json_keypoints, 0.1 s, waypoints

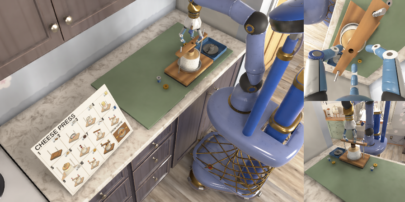R 445 6 236, -2 1 -100, 100 0 -2, 65, tips 0 -41 146, 35 20 146, -35 20 146. Base. Camera -229 1039 1231, 43 -45 -78, -74 -68 -1
{"arm": {"points": [447.1, 5.0, 355.7, 402.4, 5.5, 236.5, 487.1, 5.7, 234.9], "thumb": [0.0, -40.5, 146.3], "index": [34.6, 20.1, 146.3], "middle": [-34.9, 20.3, 146.3]}, "base": [0.0, 0.0, 0.000]}

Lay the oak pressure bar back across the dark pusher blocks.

{"arm": {"points": [447.7, 4.9, 362.4, 402.8, 5.4, 243.4, 487.7, 5.5, 241.6], "thumb": [0.0, -40.2, 146.3], "index": [35.5, 20.9, 146.5], "middle": [-35.6, 21.1, 146.5]}, "base": [0.2, 0.4, -0.001]}
